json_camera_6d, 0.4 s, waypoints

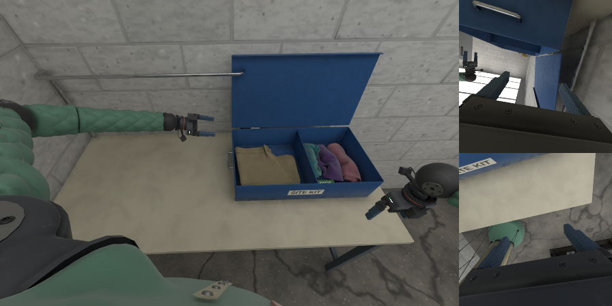R 520 204 639, 0 66 76, 100 -3 3, 110. L -85 -130 948, 97 7 24, -10 -76 65, 101. Base. Head 20 49. Camera 859, 0 -65 -76
{"right": {"position": [0.520, 0.204, 0.639], "rotation": [-0.039, -0.755, 0.655, 0.999, -0.030, 0.026], "gripper": 0.110}, "left": {"position": [-0.085, -0.130, 0.948], "rotation": [-0.223, 0.651, 0.726, -0.104, -0.756, 0.646], "gripper": 0.101}, "base": [0.000, 0.000, 0.000], "head": [0.351, 0.851]}

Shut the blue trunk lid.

{"right": {"position": [0.520, 0.204, 0.638], "rotation": [-0.039, -0.755, 0.654, 0.999, -0.030, 0.025], "gripper": 0.110}, "left": {"position": [-0.071, -0.074, 0.962], "rotation": [-0.308, 0.628, 0.715, -0.051, -0.761, 0.646], "gripper": 0.109}, "base": [0.000, 0.000, 0.000], "head": [0.350, 0.851]}
